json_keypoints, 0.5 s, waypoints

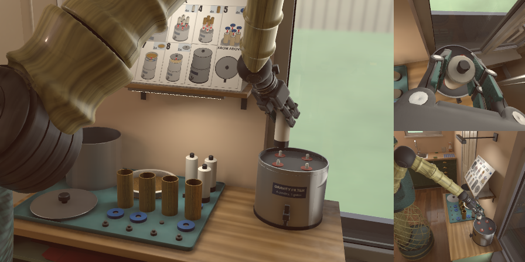R 867 -429 333, 69 -28 -67, -38 -93 0, 42. Base. Camera -293 -593 631, 89 33 -30, 36 -93 3
{"arm": {"points": [784.4, -395.4, 414.0, 878.3, -400.2, 333.3, 855.0, -457.2, 333.1]}, "base": [0.0, 0.0, 0.000]}

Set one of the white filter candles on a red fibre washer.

{"arm": {"points": [847.6, -443.7, 404.4, 939.7, -456.0, 324.5, 919.8, -501.5, 324.0]}}
